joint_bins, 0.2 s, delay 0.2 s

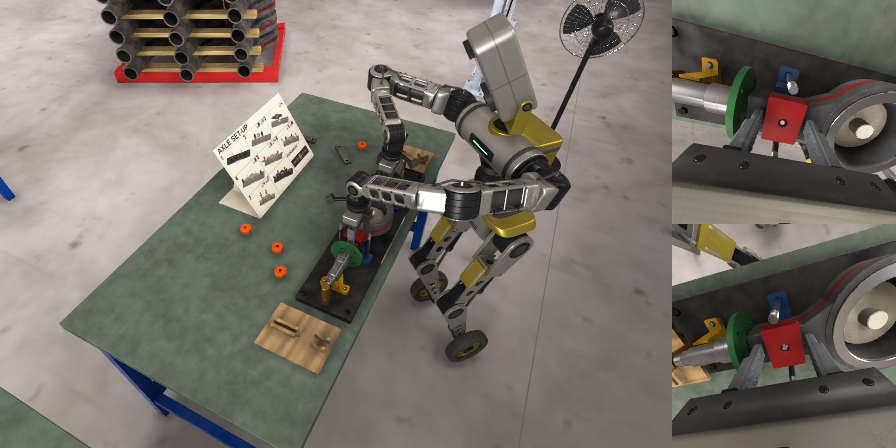R joints 97 52 -101 132 -92 84 -53, 320 -173 956, 2 -2 -100, 73 69 0, 58. L joints 103 5 -116 67 -68 73 9, 516 10 954, 1 0 -100, -73 -69 0, 58. Torso joints 426. Base. Camera 878 791 1933, -24 -63 -74, -94 35 1

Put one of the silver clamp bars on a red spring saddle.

130 128 130 129 131 130 132 134 128 128 128 128 128 128 128 134 128 128 128 128
